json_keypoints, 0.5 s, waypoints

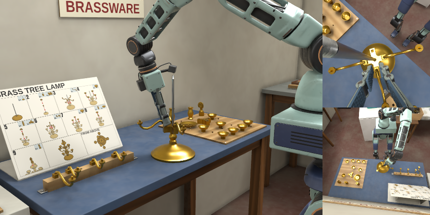R 546 13 132, -17 -25 -95, -81 58 -1, 19. Base. Camera -206 958 460, 61 -76 -23, -78 -63 -1
{"arm": {"points": [566.8, 43.5, 246.2, 562.2, 1.6, 132.2, 530.1, 24.4, 131.8]}, "base": [0.0, 0.0, 0.000]}

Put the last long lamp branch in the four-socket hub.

{"arm": {"points": [571.7, 54.0, 266.1, 570.3, 9.6, 152.1, 531.3, 36.8, 151.9]}, "base": [-0.2, 0.3, 0.000]}
